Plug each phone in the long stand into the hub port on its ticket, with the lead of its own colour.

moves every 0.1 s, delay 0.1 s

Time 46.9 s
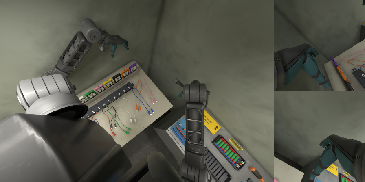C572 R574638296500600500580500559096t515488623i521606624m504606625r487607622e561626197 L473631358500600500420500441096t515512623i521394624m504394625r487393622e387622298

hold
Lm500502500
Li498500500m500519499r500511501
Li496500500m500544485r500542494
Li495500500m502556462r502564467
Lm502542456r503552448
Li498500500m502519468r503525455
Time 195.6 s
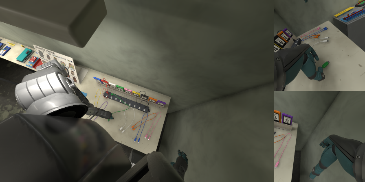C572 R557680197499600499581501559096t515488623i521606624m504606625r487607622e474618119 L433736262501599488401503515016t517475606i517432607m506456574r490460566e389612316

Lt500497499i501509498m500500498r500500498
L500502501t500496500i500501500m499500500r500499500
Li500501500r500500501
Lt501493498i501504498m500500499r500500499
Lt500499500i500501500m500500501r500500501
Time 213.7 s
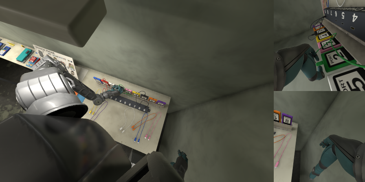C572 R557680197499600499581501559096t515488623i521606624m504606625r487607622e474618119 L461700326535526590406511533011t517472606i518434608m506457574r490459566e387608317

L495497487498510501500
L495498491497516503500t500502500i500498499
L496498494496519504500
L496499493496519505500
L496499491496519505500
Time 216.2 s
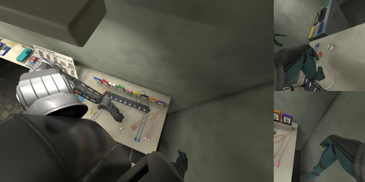C572 R557680197499600499581501559096t515488623i521606624m504606625r487607622e474618119 L465716261522597512456499590014t517474606i518432607m506457574r490459566e385611311

L508514476491486512500
L507514479491485511500
L506514482491485509500
L504513483491485509500
L504513486490484508500
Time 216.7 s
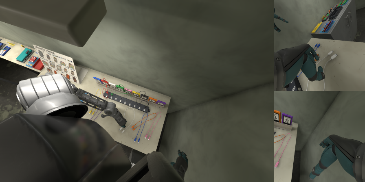C572 R557680197499600499581501559096t515488623i521606624m504606625r487607622e474618119 L467723250502600499434502575014t517474606i518432607m506457574r490459566e386622298

L504513488490484507500
L504513490490484507500
L504514489491486506500
L504516489493488504500
L502518491496493502500
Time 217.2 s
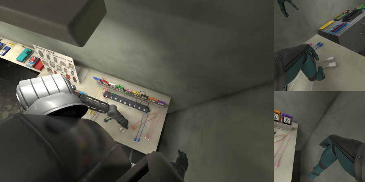C572 R557680197499600499581501559096t515488623i521606624m504606625r487607622e474618119 L469731243492598482417504556014t517474606i518432607m506457574r490459566e389627291

L501517494
L501512498
L500505499500500500500
L500501500
hold
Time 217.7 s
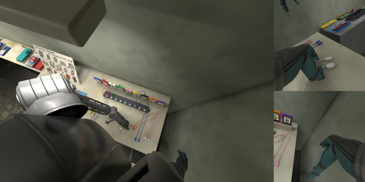C572 R557680197499600499581501559096t515488623i521606624m504606625r487607622e474618119 L469736241492598480416504553014t517474606i518432607m506457574r490459566e392630290

hold
L497501497500503500500
L494503494500508500500e504501503
L490506492500513500500
L489508491500516500500
L490511492500515500500
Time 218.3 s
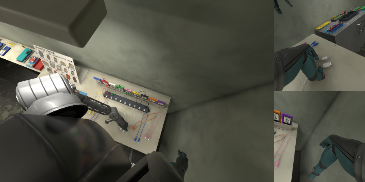C572 R557680197499600499581501559096t515488623i521606624m504606625r487607622e474618119 L466738238489598482425504566014t517474606i518432607m506457574r490459566e395631292

L493514493499513501500t500495500i500504500
L496514495499508501500
L499511498i500505500
Li500504501
L497506501
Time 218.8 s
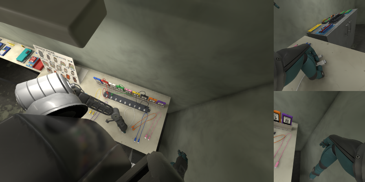C572 R557680197499600499581501559096t515488623i521606624m504606625r487607622e474618119 L464743236487598482434505575007t517469606i518438606m506457574r490459566e400634293

Lt500499500i500502502
Lt500497500i500502502
Li500502502
Lt500499500
Li499499501
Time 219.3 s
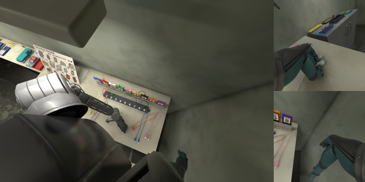C572 R557680197499600499581501559096t515488623i521606624m504606625r487607622e474618119 L464743236488598482434506575004t517467606i518440606m506457574r490459566e400634293

Lt501497498i500501500m500500498r500500498
Lt500495498i500502500m500500497r500500497
Lm500500497
Li500503500m500500497r500500497
Lm500500497r500500497
Lm500500497
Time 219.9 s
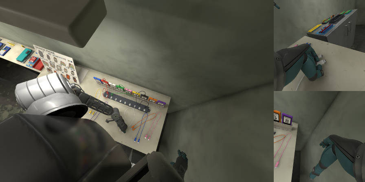C572 R557680197499600499581501559096t515488623i521606624m504606625r487607622e474618119 L464743236488598482434506575004t517467606i518439605m506457570r490459562e400634293

Lm500500497r500500497
hold
Lm500500497r500499497
hold
Lm500500497r500499498
L497504501t500498499i500502500m500500499r500500499
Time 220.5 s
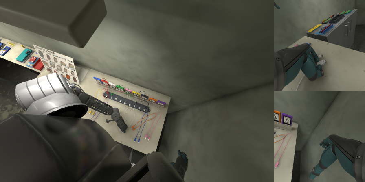C572 R557680197499600499581501559096t515488623i521606624m504606625r487607622e474618119 L464743236488598482434506575004t517467606i518439605m506456565r490458557e400634293

L497502501t501500500i500499500m500500502r500501501
L497501501t500502500i500498500m500500502
L498501501t500505501i500496500
L499498501t499508501i499494501m500500502r500500503
L500492500i498492502m500500505r500500505
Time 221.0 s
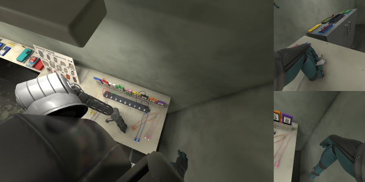C572 R557680197499600499581501559096t515488623i521606624m504606625r487607622e474618119 L463742236487598483434504575010t517472607i518436606m506457566r490459558e399633293

L500490500i499495502m500500506r500501506
Li500499501m500500505r500500505
Lm500500503
Lm500500502r500500502
hold
L501498501t500497499i500501500
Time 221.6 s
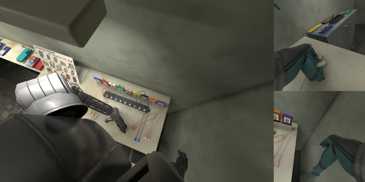C572 R557680197499600499581501559096t515488623i521606624m504606625r487607622e474618119 L463740236487598483434504575016t517475607i517432607m506457574r490460565e398632294

L503496502t500495498i500504499m500500498r500500498
L506493505t500498499i500501500m500499500r500499500
L511490510t500501500m500500501r500500501
L514491512
L512496510
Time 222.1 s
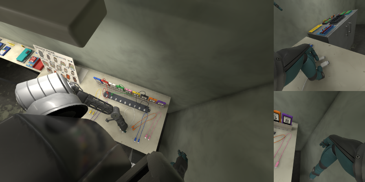C572 R557680197499600499581501559096t515488623i521606624m504606625r487607622e474618119 L467736239487598483434504575013t517473606i517433607m506456574r490460566e398632296

L507500506
L503502503
hold
hold
hold
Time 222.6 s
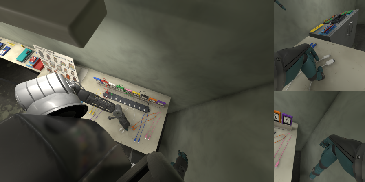C572 R557680197499600499581501559096t515488623i521606624m504606625r487607622e474618119 L469736241487598483434504575014t517474606i517433607m506457574r490460566e400632297

hold
L495502495
L490505490501499499500
L485511486501498499500
L486517487500498500500t500496500i500504500
L491517491500498500500
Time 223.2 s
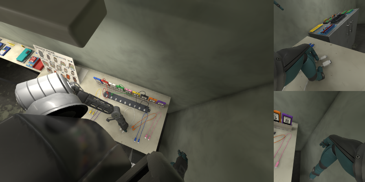C572 R557680197499600499581501559096t515488623i521606624m504606625r487607622e474618119 L465739237488598483433504574014t517474606i517433607m506457574r490460566e398633294

L496512497t501496500i501504500
L498506500t500497500i500504501
L497506501
Lt500498500
Lt500497500i500502502
